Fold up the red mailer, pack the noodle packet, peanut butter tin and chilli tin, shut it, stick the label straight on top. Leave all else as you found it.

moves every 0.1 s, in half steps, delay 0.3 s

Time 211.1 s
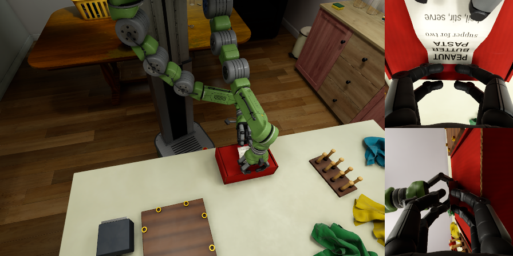C552 R558703380497521402501598521010t518487646i518512646m482511646r482488646e486666448 L562713354500600493598501520019t518517630i518483630m482482631r482518631e543637432

R497504505m500507501 Li500497502
R495502519m500507501
R492502536m500507502
R489502544504498501500m500505501 Lt500504503
R487504545511492502500m500503501
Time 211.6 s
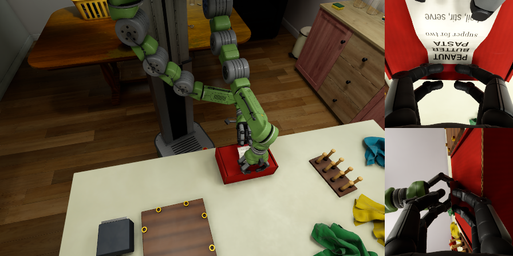C552 R558702380497522402501598522012t518486646i518514647m482514646r482486646e486666448 L562713354500600493598501520019t518517630i518483630m482482631r482518631e543637432

R486506541519486503500m500501500 Li500496502
R486510537525482502500m500498500 Lt500504504
R487512533529480501500m500496499
R489514530529480501500m500496499
R492522526523482502500
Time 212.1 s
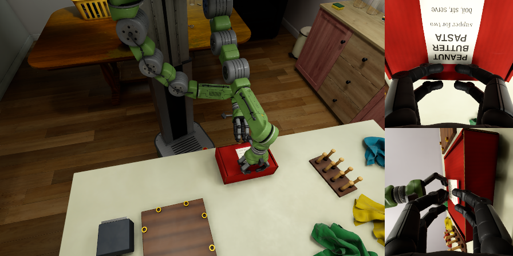C552 R555704391504531405498595531012t518486646i518514647m482519647r482486646e478670451 L562713354500600493598501520019t518517630i518483630m482482631r482518631e543637432

R495536517516486501500m500498500
R499548504 Lt500504503
R499554496 L499510506
R502538489 L496510515
R502518488 L494510527
